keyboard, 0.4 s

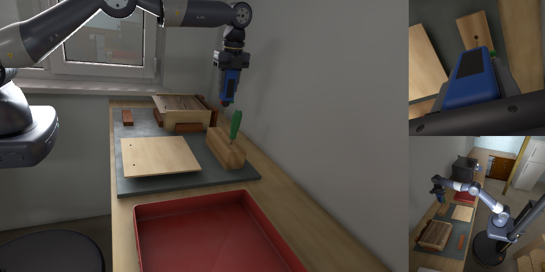R 108 193 777, 6 100 2, 93 -6 36, 42. Base. Camera 454, 6 44 89, 99 -14 0

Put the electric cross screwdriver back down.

> d2 f14 w4 j1 x10
